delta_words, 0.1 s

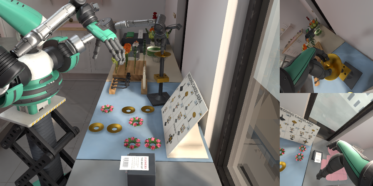R -118 273 808, -1 100 0, 94 1 -34, 96, tips 15 -12 123, 21 106 124, 4 106 125, -13 107 122, -28 104 102. L 141 399 1317, 1 100 3, -14 3 -99, 30, tips 15 -25 124, 24 -69 126, 6 -70 125, -10 -40 66, -22 -39 60. Base. Camera 743, 0 46 89, 100 -1 0

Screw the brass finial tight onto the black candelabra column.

R left 1 L up 1 away 1 cw 1 close 7t500496500i500504500m500504500r500500499l500500500 B500500500
